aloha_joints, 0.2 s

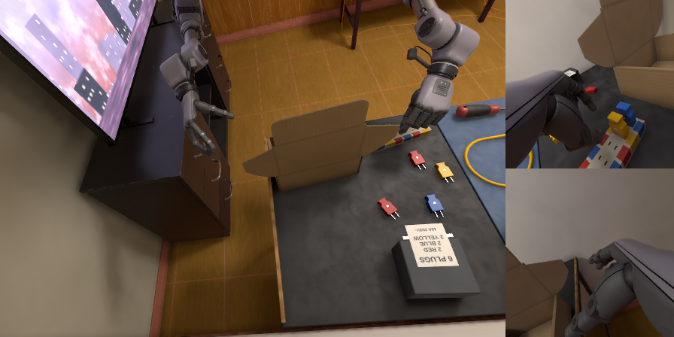R joints -28 17 128 31 -34 50, 406 -228 185, 40 75 -53, 89 -46 3, 96, tips 15 -12 123, 26 105 124, 5 106 125, -16 106 122, -40 102 103. L joints -18 26 112 58 -44 -22, 412 267 80, 17 -37 -91, -89 33 -30, 17, tips 15 -24 124, 22 -69 126, 5 -43 74, -11 -40 66, -27 -38 59. Torso joints 555. Base. Camera 870 -55 700, -53 -15 -83, 5 98 -20
[-0.311, 0.454, 1.955, 1.009, -0.761, -0.381, 0.18, 0.015, -0.024, 0.124, 0.022, -0.069, 0.126, 0.005, -0.043, 0.074, -0.011, -0.040, 0.066, -0.027, -0.038, 0.059, -0.488, 0.292, 2.235, 0.549, -0.597, 0.876, 1.00, 0.015, -0.012, 0.123, 0.026, 0.105, 0.124, 0.005, 0.106, 0.125, -0.016, 0.106, 0.122, -0.040, 0.102, 0.103, 0.555, 0.000, 0.000, 0.000]

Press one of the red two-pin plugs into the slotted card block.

[-0.280, 0.448, 1.934, 1.027, -0.791, -0.672, 0.18, 0.015, -0.024, 0.124, 0.023, -0.069, 0.125, 0.005, -0.043, 0.074, -0.012, -0.040, 0.066, -0.027, -0.038, 0.058, -0.489, 0.293, 2.235, 0.549, -0.596, 0.877, 1.00, 0.015, -0.012, 0.123, 0.026, 0.105, 0.124, 0.005, 0.106, 0.125, -0.016, 0.106, 0.122, -0.040, 0.102, 0.103, 0.555, 0.000, 0.000, 0.000]
